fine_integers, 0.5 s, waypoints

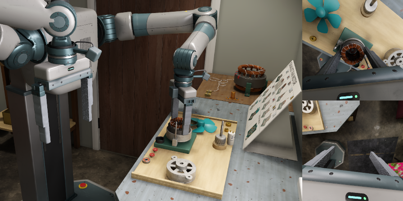R 457 -376 263, 0 0 -100, 0 -100 0, 128. L 529 108 82, 0 0 -100, 80 -60 0, 85. Base. Camera 994 -867 635, -48 79 -39, 84 53 4
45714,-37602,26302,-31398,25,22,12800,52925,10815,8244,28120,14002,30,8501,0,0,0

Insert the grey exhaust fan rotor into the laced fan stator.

45674,-37598,26311,-31409,28,2,12800,52925,10815,8844,28051,14102,32,10001,-41,60,1
